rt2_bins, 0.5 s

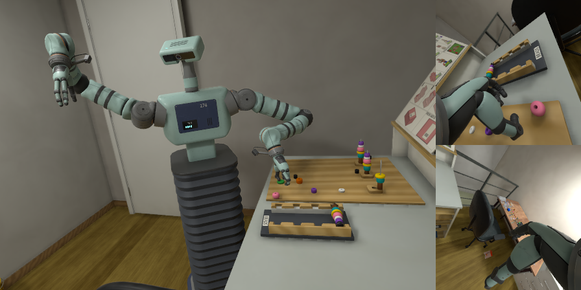R 339 -422 513, 0 0 -100, 100 0 0, 81, tips 13 -10 103, 18 89 104, 3 90 105. L 335 276 70, 0 0 -100, -99 -16 0, 25, tips 13 -14 91, 13 -65 92, 6 -37 62. Base. Camera 1279 -112 565, -95 15 -29, 19 97 -13

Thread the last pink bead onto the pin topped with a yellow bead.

0 128 128 128 128 128 128 0 128 128 128 128 128 128 128 128 128 123 108 109 129 128 117 177 128 128 128 128 128 128 128 128 128 128 128 128
